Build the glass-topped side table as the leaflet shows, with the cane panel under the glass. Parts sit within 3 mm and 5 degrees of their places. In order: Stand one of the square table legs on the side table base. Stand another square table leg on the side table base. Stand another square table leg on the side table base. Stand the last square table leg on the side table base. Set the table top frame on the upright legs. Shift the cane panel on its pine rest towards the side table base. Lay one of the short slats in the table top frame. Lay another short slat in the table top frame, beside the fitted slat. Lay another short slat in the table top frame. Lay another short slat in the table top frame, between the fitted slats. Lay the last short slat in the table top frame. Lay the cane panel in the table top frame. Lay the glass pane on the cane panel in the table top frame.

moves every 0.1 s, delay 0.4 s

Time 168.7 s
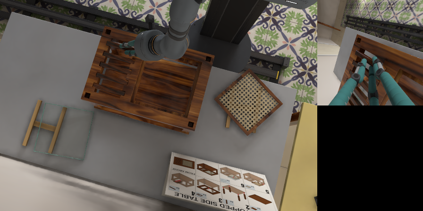C581 R470771349443579524561521576021e521657349

hold
R500498500
R500494499
R500485499
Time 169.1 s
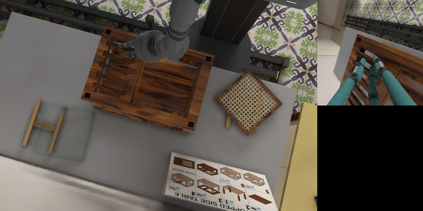C581 R470771348443579524561521576028e521657349

R502477499
R507473496501498500500
R514473492502496500500
R528475484503493500500
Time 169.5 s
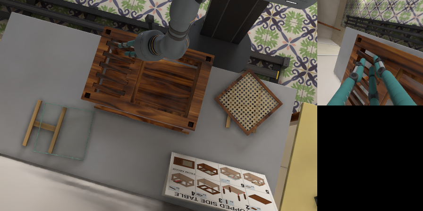C581 R470770348443579524561521576028e521656349

R541478478504489500516
R551484475505487500500
R555491477505486499500
R557497478506484499500
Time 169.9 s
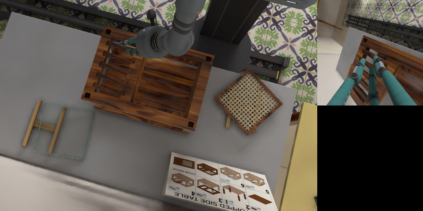C581 R473759346443579522558520579028e525647351

R557501480506484499500
R557504481506483499500
R558507483506482499500
R559511485506481499500
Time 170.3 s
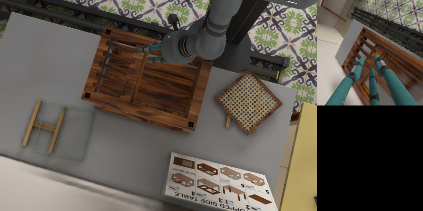C581 R494752336439578516542515589040e542639347

R559513486506481498500e547508492
R558516488507481498500e547511495
R558518489507480498500
R558520491507479498500
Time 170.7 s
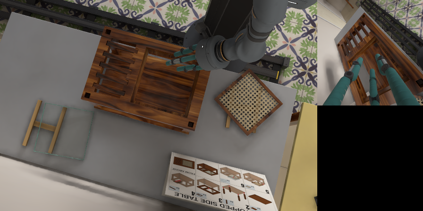C581 R519753329436577506517507598044e562639341

R557521492507480498500
R557523494507480498500
R556525496506480498500
R555527498506480498500
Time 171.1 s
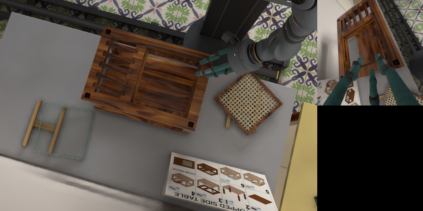C581 R544759323437578494488497599044e583644338

R554528499506480499500
R553529500506481499500
R553531501507481498500
R552532503506482498500
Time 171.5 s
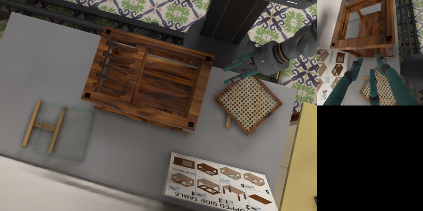C581 R568769321442579483458488590044e605652339

R550534505506483498500
R548535506505484498500
R547537507505484498500e527531515
R544539510505485498500e525533516
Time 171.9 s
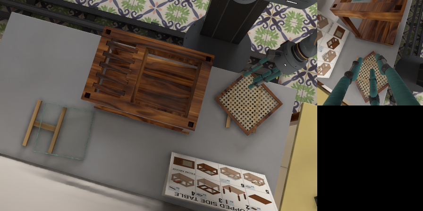C581 R589780321447581475436482575044e624662342

R539539512504487498500
R530535512503490499500
R520528510503493499500
R509515506
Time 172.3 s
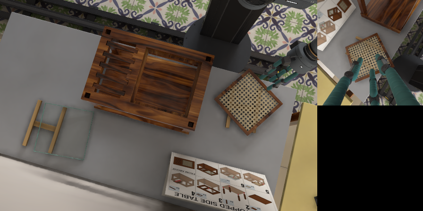C581 R610795323455584470419477555044e639676348

R502504502
R500500500500499499500
hold
R500500500
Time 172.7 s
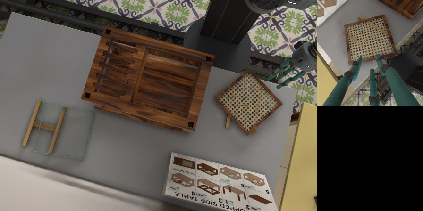C581 R626813329462586467411475537044e648690353

R499502500
R495511497
R491521495
R488526494500501500500
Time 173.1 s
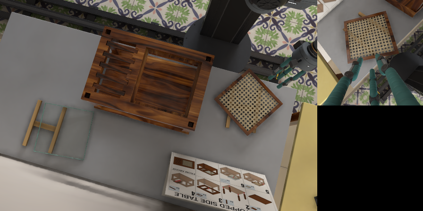C581 R627814329463587467410475536044e648691354

R488526493
R490521494
R491515494
R493509494
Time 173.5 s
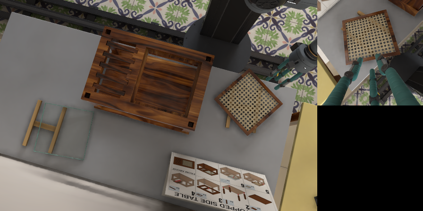C581 R625817328463587467410475536044e647696353

R493506495
R495505496
R497505497
R499504498
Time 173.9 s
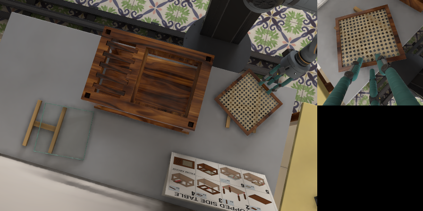C581 R620827326462587467411475537044e644705350

R498504498500500500460
R498503498500500501460
R497502498500500501460
R498502499499500501461
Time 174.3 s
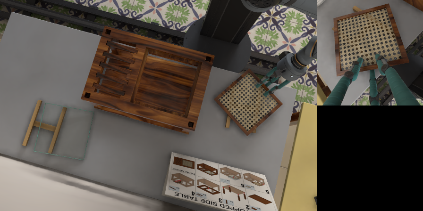C581 R618830324463587468410475537044e641707348

hold
hold
hold
hold
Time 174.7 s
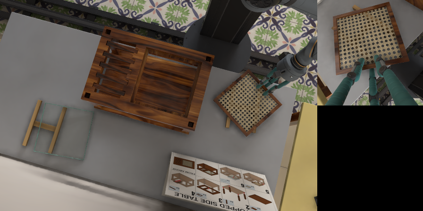C581 R618830323463587468410475536034e641707347

hold
hold
hold
R499495499500500501500
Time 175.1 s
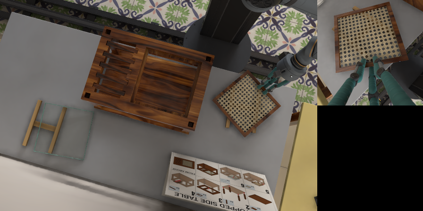C581 R618830324462587467411475537025e642707348

R499489499499500502500
R499486500498500502500
R501485501498500502500
R500484500498500503500
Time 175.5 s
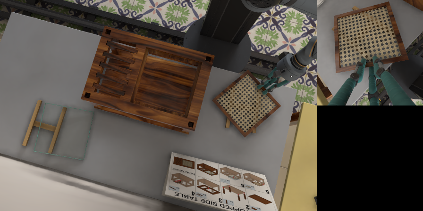C581 R618830324462587467411475537024e642707348

R500486499498500503500
R499492500498500502500
hold
hold
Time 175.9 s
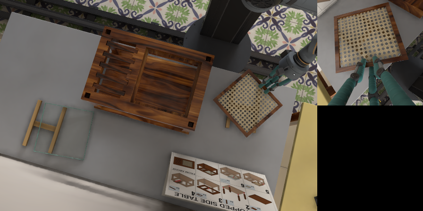C581 R617825323461585466411474537024e643703349

R500500500
R500498500
R500488500
R500476500
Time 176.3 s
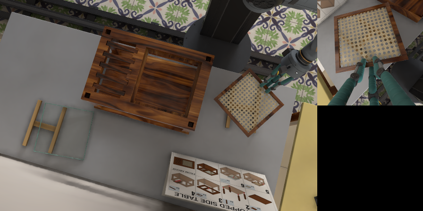C581 R617821323458583464412472538024e645700350

R501463500
R500454500
R500450499
R499449499
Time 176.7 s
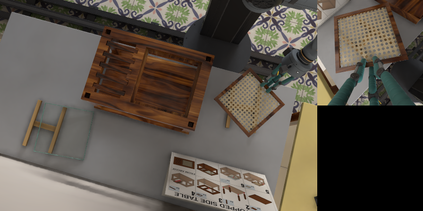C581 R617818323459584464411473538024e644698351

R499448500e490452502
R500448500e488453503
R500448500e487453503
R500449500e484455504
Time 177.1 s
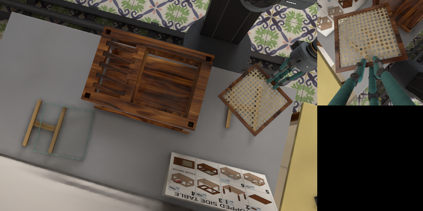C581 R618798323459584464411473537024e642679351

R500449500500501502500
R499450500
R500454500
R500462500
